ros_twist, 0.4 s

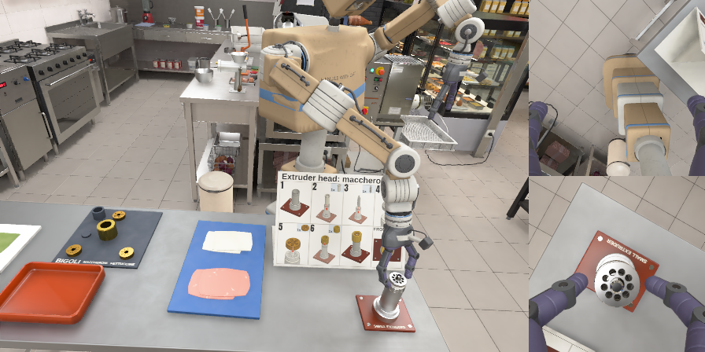R 556 -345 146, 32 -11 -94, -31 -95 0, 53, tips 0 -35 146, 0 34 146. L 393 116 436, 0 0 -100, 0 -100 0, 126, tips 0 75 146, 0 -74 147. Base. Camera 686 -987 766, -59 61 -53, 70 72 6

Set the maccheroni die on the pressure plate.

right_twist: {linear: {x: -0.002, y: 0.000, z: 0.109}, angular: {x: 0.00, y: 0.00, z: 0.00}}
right_gripper: {position: 0.053}
right_thumb: {thumb_x: 0.000, thumb_y: 0.000, thumb_z: 0.000}
right_index: {index_x: 0.000, index_y: 0.000, index_z: 0.000}
left_twist: {linear: {x: 0.000, y: 0.000, z: 0.000}, angular: {x: 0.00, y: 0.00, z: 0.00}}
left_gripper: {position: 0.126}
left_thumb: {thumb_x: 0.000, thumb_y: 0.000, thumb_z: 0.000}
left_index: {index_x: 0.000, index_y: 0.000, index_z: 0.000}
cmd_vel: {linear: {x: 0.000, y: 0.000}, angular: {z: 0.000}}
